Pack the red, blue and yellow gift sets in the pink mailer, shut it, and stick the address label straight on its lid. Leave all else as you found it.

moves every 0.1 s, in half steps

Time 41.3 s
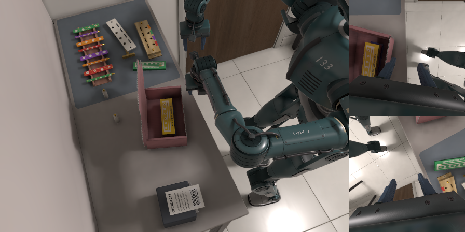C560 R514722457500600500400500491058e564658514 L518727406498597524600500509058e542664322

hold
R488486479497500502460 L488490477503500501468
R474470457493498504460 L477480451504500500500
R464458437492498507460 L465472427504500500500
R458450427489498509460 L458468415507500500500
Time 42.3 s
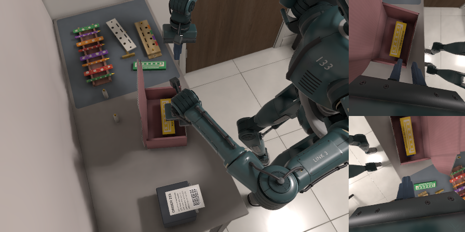C560 R497701427489598485402487489000e547650496 L502713371497594534600500509026e552662296

R455448422489498509500 L455466410507500500500
R453446423489498509500 L457466409507500500500
R453446423487498510500 L455466410507500500500
R455446422487498510500e477476439 L448466417507500500500
R455448422488498507500 L440470429507500500500
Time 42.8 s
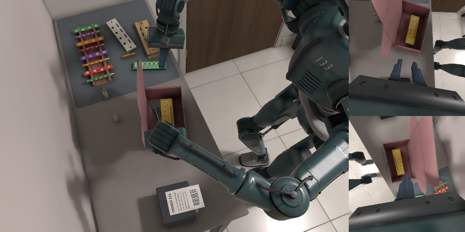C560 R484684403481594472403477489000e539645480 L487703344497591542600499509026e557661290

R455456429489498509500 L431482463505500501500e472488543
R456466438489498509500 L420494495505500501500e454488575
R449474442489498509500 L427504514505500501500
R434486437488498507500 L448522522
R426498432488498507500 L469528519503500501500
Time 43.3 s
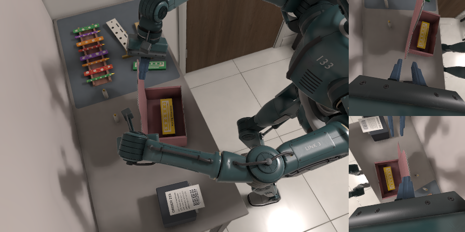C560 R468677385476589462405470489000e534644460 L470704344497588547600499508026e547660307

R428500436489498509500 L485514509
R436506441489500509500
R454532439489500509500
R470558439487498510500
R484562451489498509500
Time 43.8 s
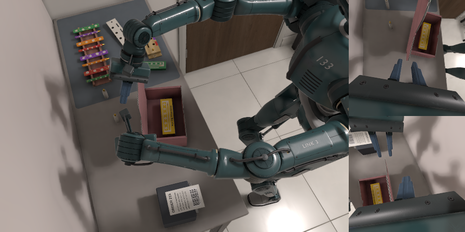C560 R456685368470583452408462492000e533651437 L469705344496588547600500508026e545661311

R494548466492500507500
R500526481
hold
hold
hold
hold
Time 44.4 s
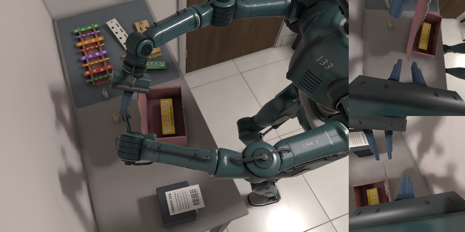C560 R455690364468581450409459493000e533656436 L469705345496588547600500508026e545661311

R507500496500498500500 L504516502500498500496
R513500494 L509532506
R515500493500498500500 L506536510500498500500
R513500494 L499532514
R508500498 L498526515
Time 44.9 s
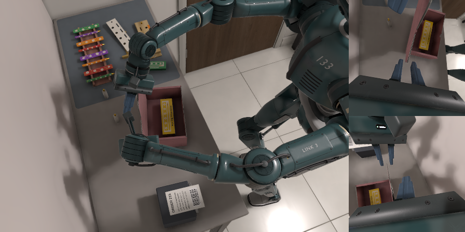C560 R458690363469581450409459491000e532656439 L470712347496588547600500510022e546665308

L500518512500500500496
L500510504
L498506501500500500496
hold
L501500502500500500496
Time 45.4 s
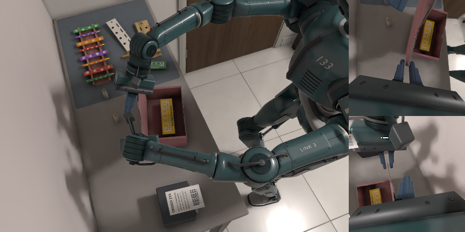C560 R459690363469581450409459491000e532656439 L470715348496588547600500510014e546667310

hold
L499500498500500500497
L499500498
L500500500500500500497
hold
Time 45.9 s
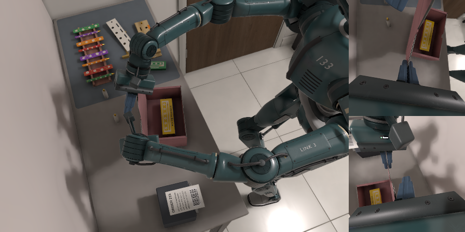C560 R459690363469581450409459491000e532656439 L470715348496588547600500510002e546667309

hold
R520500502e499492529 L500500500501500502505
R542500503e497488553
R548498506e498486555
R547500504
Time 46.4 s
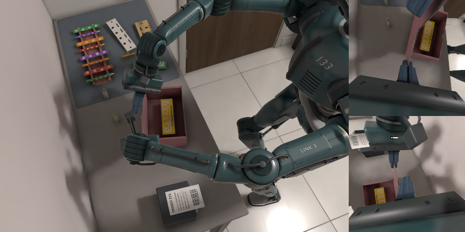C560 R466690364468581450409459492000e532654448 L470715349495588547600501509002e546667309

R549508503 L499500498499498498500
R551520504
R547532504 L499500498
R543548505 L498500497498496497505
R528564504
